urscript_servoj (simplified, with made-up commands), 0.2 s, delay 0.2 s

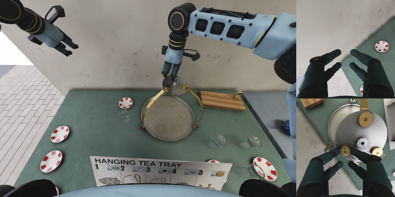R joints 112 24 -106 79 111 -88 -102, 530 -103 299, 1 0 -100, -89 45 -1, 19, tips 19 -18 130, 19 17 131, -19 14 130, -19 -14 130. L joints 102 67 -78 103 77 -79 81, 579 327 409, 64 0 -77, -54 -71 -45, 21, tips 19 18 131, 19 -18 131, -19 -18 131, -19 18 131. Torso joints 682. Base. Head 0 52. Camera 129 1 634, 61 0 -79, 0 -100 0
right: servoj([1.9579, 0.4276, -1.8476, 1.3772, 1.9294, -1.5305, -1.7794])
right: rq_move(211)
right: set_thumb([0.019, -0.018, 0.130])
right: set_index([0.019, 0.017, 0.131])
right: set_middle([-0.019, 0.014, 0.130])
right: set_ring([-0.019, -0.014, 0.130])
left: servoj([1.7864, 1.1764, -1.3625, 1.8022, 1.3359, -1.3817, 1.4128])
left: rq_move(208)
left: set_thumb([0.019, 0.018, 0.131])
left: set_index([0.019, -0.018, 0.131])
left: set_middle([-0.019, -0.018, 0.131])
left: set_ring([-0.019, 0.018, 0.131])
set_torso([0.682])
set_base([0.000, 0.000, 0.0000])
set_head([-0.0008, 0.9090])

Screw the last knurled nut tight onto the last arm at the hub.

right: servoj([1.9618, 0.4235, -1.8572, 1.3649, 1.9361, -1.5291, -1.6371])
right: rq_move(251)
right: set_thumb([0.019, 0.005, 0.119])
right: set_index([0.019, -0.017, 0.110])
right: set_middle([-0.019, -0.016, 0.112])
right: set_ring([-0.019, 0.016, 0.113])
left: servoj([1.7867, 1.1775, -1.3622, 1.8036, 1.3361, -1.3820, 1.4131])
left: set_thumb([0.019, 0.019, 0.131])
left: set_index([0.019, -0.019, 0.131])
left: set_middle([-0.019, -0.019, 0.131])
set_base([0.000, 0.000, -0.0002])
